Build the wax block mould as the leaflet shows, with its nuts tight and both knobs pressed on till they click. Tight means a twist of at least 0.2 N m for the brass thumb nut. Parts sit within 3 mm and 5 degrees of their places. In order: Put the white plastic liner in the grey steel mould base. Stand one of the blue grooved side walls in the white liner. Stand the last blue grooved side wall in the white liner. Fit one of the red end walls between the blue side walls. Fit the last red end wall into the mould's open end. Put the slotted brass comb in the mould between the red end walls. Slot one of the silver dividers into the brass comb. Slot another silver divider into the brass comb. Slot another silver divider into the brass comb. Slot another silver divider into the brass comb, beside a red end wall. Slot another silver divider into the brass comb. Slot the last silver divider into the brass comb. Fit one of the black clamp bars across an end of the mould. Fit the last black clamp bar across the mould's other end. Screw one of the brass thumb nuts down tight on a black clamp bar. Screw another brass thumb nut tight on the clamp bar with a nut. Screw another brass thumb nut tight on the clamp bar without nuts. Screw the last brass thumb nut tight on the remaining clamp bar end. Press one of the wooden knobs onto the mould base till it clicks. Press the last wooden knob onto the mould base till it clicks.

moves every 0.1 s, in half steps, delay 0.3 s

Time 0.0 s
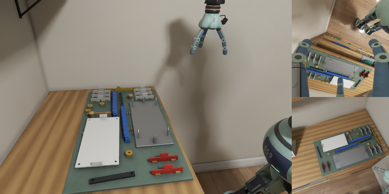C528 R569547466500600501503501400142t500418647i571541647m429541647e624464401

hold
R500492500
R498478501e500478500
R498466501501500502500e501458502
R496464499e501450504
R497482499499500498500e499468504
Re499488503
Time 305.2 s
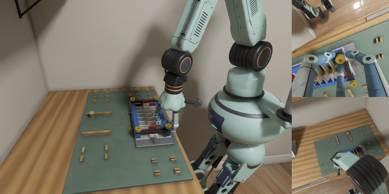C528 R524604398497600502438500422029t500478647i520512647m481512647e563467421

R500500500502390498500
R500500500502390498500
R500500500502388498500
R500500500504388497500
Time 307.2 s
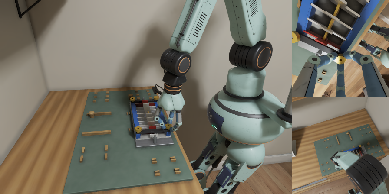C528 R523604398498600502600502502018t500483647i516507646m485510647e563467421

R500498500499612504500i485495493m512491493
R500498498496610503500
R500500498496610503500
R500498498498612502500
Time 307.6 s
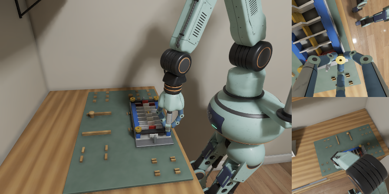C528 R523604398498600502560503420018t500484647i516508646m485509646e563467421

R500498498498612502500
R500500498499612504500
R498498498499612504500
R498498498499612504500
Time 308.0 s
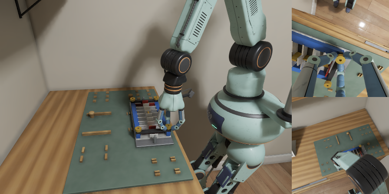C528 R524604398498600502480502402018t500483647i516508646m485509646e563467421

R498498498496610503500
R498498498496610503500
R498498500499612504500i486496493m513490492
R498498500499612504500
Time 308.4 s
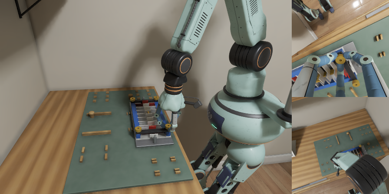C528 R524604398497600503419499442018t500483647i515508646m485509646e563467420

R498498500499610504500
R498498500498612502500
R498498500498612502500
R498498500499612504500
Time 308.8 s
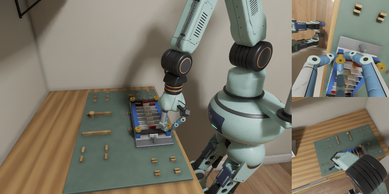C528 R524604398497600503405497532018t500483647i515508646m484508646e563467420

R500498502499612504500
R500498502499612504500
R500498502498612502500
R500498502498612502500t500509496i490496496m511493494
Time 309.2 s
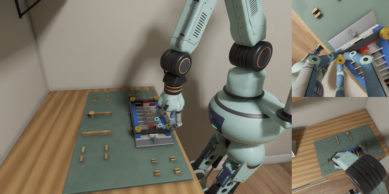C528 R523604398498600503452496588018t500484647i515509646m484508647e562467420

R500498500499612504500t500503499i497499499m504498498
R502498500499604504500t500499500i501500500m499500500
R502498500498564502500t500497500i502501500m497501500
R500498500500522500500t500495500i503503499m496501500
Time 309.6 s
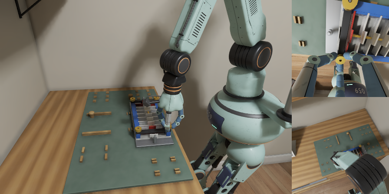C528 R523604398498600503544498590019t500483647i515509647m484509647e562467420

R500500500
R500500500500500500500
R500500500500492500500t500499500
R500500500502452500500i500500501m500501500
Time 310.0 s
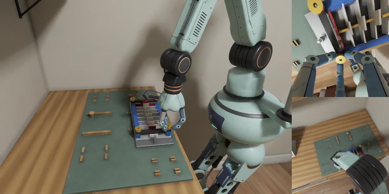C528 R523604398498600502568499574026t500479647i518511646m481510647e563467421

R500500500502412498500i500500501
R500500500501392496500
R500500500502388498500
R500500500502390498500
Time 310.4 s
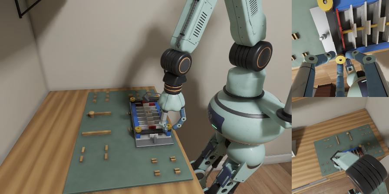C528 R523604398498600503548499588029t500478647i520512646m480511647e563467420

R500500500502390498500
R500500502501388496500
R500500502501390496500
R500500500502390498500
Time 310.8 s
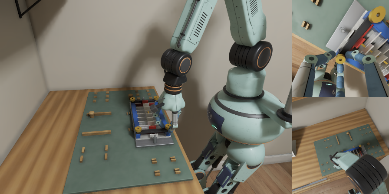C528 R523604398497600503466497594029t500478647i519512647m480512647e563467420

R500500500502390498500
R500500500502388498500
R498500500502388498500
R500500500504390497500
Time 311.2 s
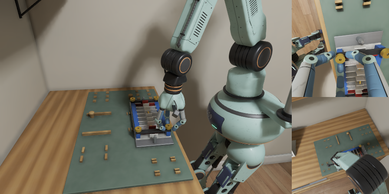C528 R524604398497600502404497527029t500478647i519512647m480512647e563467421

R500500500504390497500
R500500500501388496500
R500500500501390496500
R500500500502388498500
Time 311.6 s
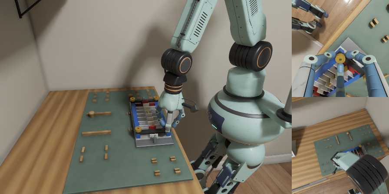C528 R523604398497600502411498455029t500478647i519512647m480512647e563467421

R500500500502388498500
R500500500504390497500
R500500500504390497500
R500500500502388498500
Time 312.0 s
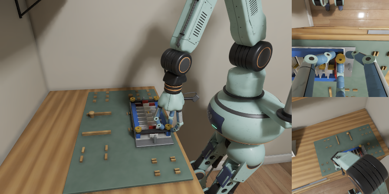C528 R523604398498600502485501401029t500478647i519512647m480512647e563467421

R500500500502390498500
R500500502502390498500
R500500500502388498500
R500500500502388498500
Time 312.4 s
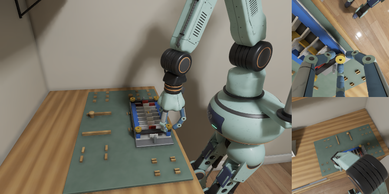C528 R523604398498600502555503417029t500478647i519512647m480512647e563467421

R500500500504390497500t500506500i496497500m505497500
R500500500504390497500
R500500500502396498500t500506500i495497500m505497500
R500500500500436498500t500501500i495497500m501499500
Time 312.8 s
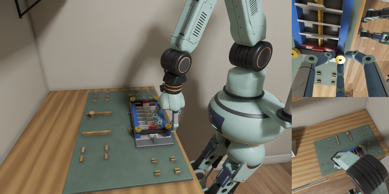C528 R523604398498600502599503486029t500478647i519512647m480512647e563467421

R500500502500478498500t500503499i498499499m503499499
R500500502500496500500t500507497i494496497m508496496
Rt500511495i491494494m513494494
hold
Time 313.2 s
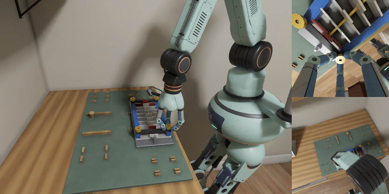C528 R523604398498600502589501545021t500482648i515509647m483509648e563467421

R500500500500508500500
R500500500500548500500t500509496
R500500500498588502500i491496496
R500498500498606502500t500509496i489496495m511492494
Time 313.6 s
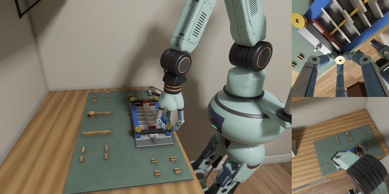C528 R523604398498600502590501543018t500483647i515508646m484509647e563467421

R500498500498610502500t500510495i487496494m512490493
R500500500498612502500t500511495i486495493m513490492
R500500500499612504500t500512495i485495493m514489492
R500498500499610504500
